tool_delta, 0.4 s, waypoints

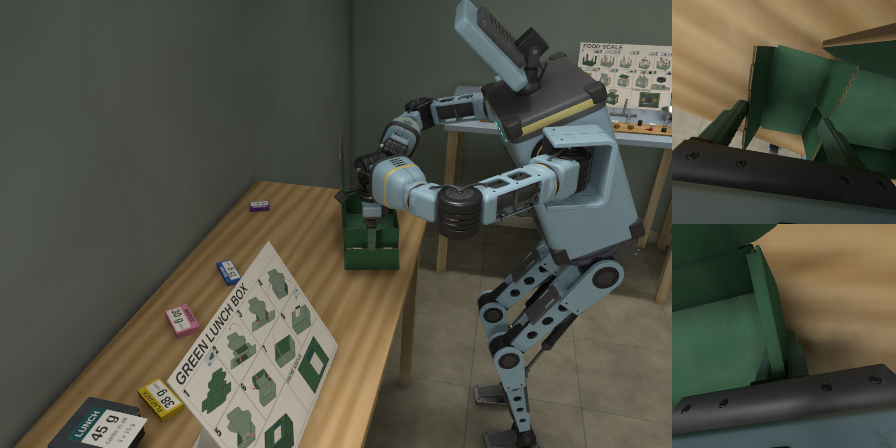R 90 880 1633, -37 93 1, 2 0 100, 9. L 83 811 1341, 0 100 3, 2 -3 100, 90. Base. Camera 904, -1 50 87, 100 2 0

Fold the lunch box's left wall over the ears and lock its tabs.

R498500510501501499491 L500482492499499501460 B500500500
